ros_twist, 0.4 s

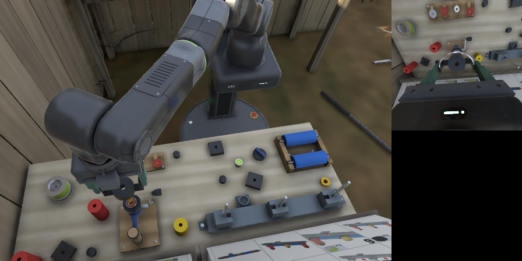R 631 -439 223, 0 0 -100, -4 100 1, 85. Camera 868 -321 750, -55 9 -83, 14 99 1

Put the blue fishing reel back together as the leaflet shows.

twist: {linear: {x: 0.002, y: 0.002, z: -0.078}, angular: {x: 0.00, y: 0.00, z: 0.00}}
gripper: {position: 0.077}
